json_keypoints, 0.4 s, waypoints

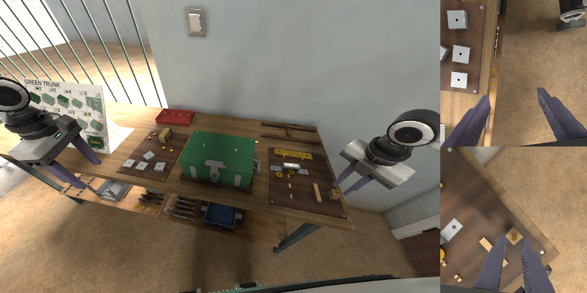R 352 -439 879, 3 -7 -100, -93 -37 -1, 25. L 448 371 941, 0 0 -100, -100 4 0, 76. Base. Head -6 46. Camera 150 -8 1323, 69 -7 -72, -10 -99 0
{"right": {"points": [347.9, -430.6, 998.5, 372.5, -430.5, 878.9, 331.2, -447.1, 878.7]}, "left": {"points": [448.8, 370.7, 1061.1, 400.4, 372.4, 941.3, 496.3, 369.0, 940.9]}, "base": [0.0, 0.0, 0.000], "head": [-0.101, 0.799]}

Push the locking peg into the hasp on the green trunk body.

{"right": {"points": [346.8, -428.7, 976.0, 371.4, -428.6, 856.5, 330.0, -445.1, 856.2]}, "base": [0.2, 0.0, 0.000]}
